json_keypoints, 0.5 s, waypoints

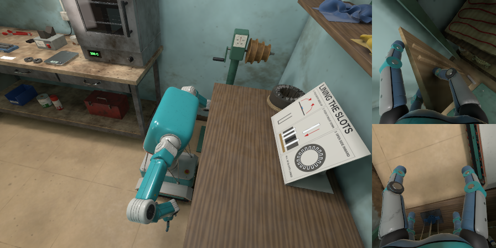R 103 -470 358, -25 1 -97, 86 45 -22, 126, tips 0 -73 123, 72 0 123, 0 72 123, -72 0 123. L 699 379 503, 77 -19 -62, -23 -97 1, 3, tips 0 5 122, 75 0 122, 0 -12 122, -89 0 115. Base. Camera 271 -837 1605, -11 70 -71, 98 19 3
{"right": {"points": [133.6, -471.3, 474.4, 40.2, -502.7, 374.3, 166.4, -436.5, 342.3], "thumb": [0.0, -72.6, 123.2], "index": [72.4, 0.0, 123.3], "middle": [0.0, 72.4, 123.3], "ring": [-72.4, 0.0, 123.3]}, "left": {"points": [607.4, 401.2, 577.1, 696.6, 367.5, 503.2, 702.0, 390.2, 503.0], "thumb": [0.0, 5.3, 122.5], "index": [75.3, 0.0, 121.8], "middle": [0.0, -11.5, 122.4], "ring": [-88.6, 0.0, 115.0]}, "base": [0.0, 0.0, 0.000]}

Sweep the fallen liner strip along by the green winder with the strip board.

{"right": {"points": [131.7, -471.6, 475.4, 38.9, -502.9, 374.7, 165.4, -436.7, 343.6], "thumb": [0.0, -72.5, 123.2], "index": [72.3, 0.0, 123.3], "middle": [0.0, 72.3, 123.3], "ring": [-72.3, 0.0, 123.3]}, "left": {"points": [599.9, 400.8, 577.8, 690.8, 369.9, 505.2, 695.1, 389.5, 505.1], "thumb": [0.0, -18.2, 104.0], "index": [75.0, 0.0, 121.9], "middle": [0.0, 22.4, 92.4], "ring": [-84.3, 0.0, 118.3]}}
